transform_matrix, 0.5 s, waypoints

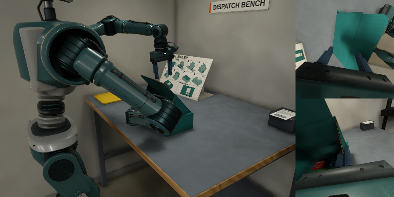R 476 -116 113, 99 1 -14, 1 -100 0, 2. L 509 4 267, 8 -1 -100, -100 -1 -8, 70. Base. Camera -91 -888 519, 47 82 -33, 86 -50 -3
right matrix: 0.143 0.014 0.990 0.476 0.002 -1.000 0.014 -0.116 0.990 0.000 -0.143 0.113; gripper: 0.002
left matrix: 0.009 -0.997 0.081 0.509 -1.000 -0.010 -0.005 0.004 0.006 -0.081 -0.997 0.267; gripper: 0.070
base: 0.000 0.000 0.000

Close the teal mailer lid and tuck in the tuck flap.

right matrix: 0.142 0.012 0.990 0.477 0.003 -1.000 0.011 -0.115 0.990 0.002 -0.142 0.113; gripper: 0.000
left matrix: 0.006 -0.997 0.071 0.495 -1.000 -0.007 -0.005 0.003 0.005 -0.071 -0.997 0.254
